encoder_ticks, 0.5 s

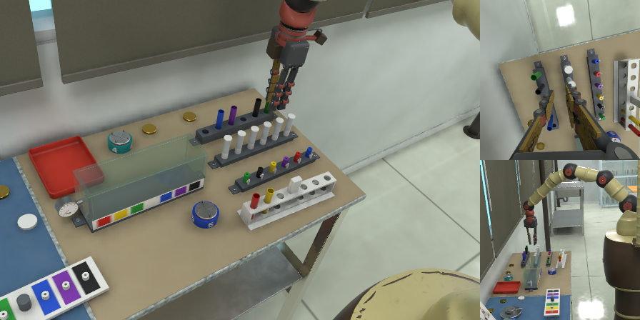R joints 10 44 22 65 0 50 -100, 739 -128 125, -1 0 -100, -100 1 1, 26. Torso joints 262. Camera 0 447 782, 59 -41 -69, -43 -89 16
2166,2545,2303,2783,2050,2613,913,26,262

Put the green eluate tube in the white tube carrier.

2185,2691,2228,2620,2051,2699,914,26,262
